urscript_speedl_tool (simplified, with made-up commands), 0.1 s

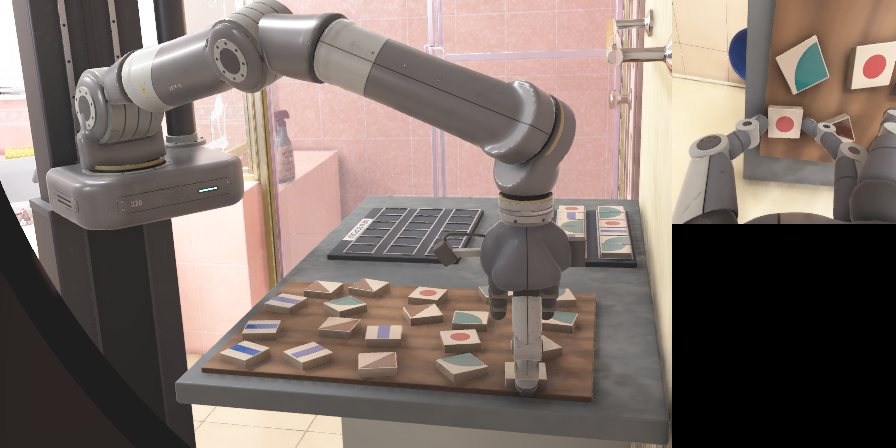R 197 441 959, 0 100 3, 17 -3 99, 44, tips 0 -34 176, 30 125 157, 0 34 179, -30 125 156. Base. Camera 472, -1 26 96, 100 6 0

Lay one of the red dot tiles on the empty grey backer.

speedl(in_tool([0.000, 0.000, 0.000, 0.00, 0.00, 0.00]), a=5)
rq_move(206)
set_thumb([0.000, 0.014, -0.008])
set_index([0.000, -0.030, 0.025])
set_middle([0.000, -0.034, -0.017])
set_ring([0.000, -0.029, 0.025])
set_base([0.000, 0.000, 0.00])
